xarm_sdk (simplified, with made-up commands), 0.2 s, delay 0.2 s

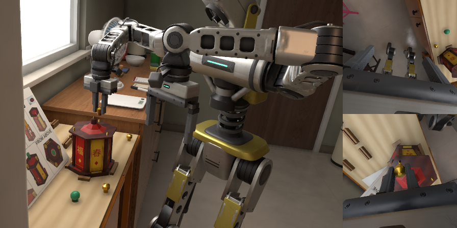R 261 -371 937, 0 0 -100, -34 94 0, 23. L 416 89 1073, 0 0 -100, 0 -100 0, 110. Base. Camera 960 534 1373, -73 -59 -35, -66 74 12
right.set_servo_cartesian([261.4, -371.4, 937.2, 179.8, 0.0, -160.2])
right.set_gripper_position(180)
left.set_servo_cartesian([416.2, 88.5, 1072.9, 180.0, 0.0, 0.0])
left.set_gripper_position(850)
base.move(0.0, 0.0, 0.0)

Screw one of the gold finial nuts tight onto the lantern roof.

right.set_servo_cartesian([260.5, -372.9, 927.2, 179.8, 0.0, -160.4])
right.set_gripper_position(0)
left.set_servo_cartesian([416.1, 88.8, 1072.7, 180.0, 0.0, 0.0])
base.move(0.1, 0.0, 0.0)
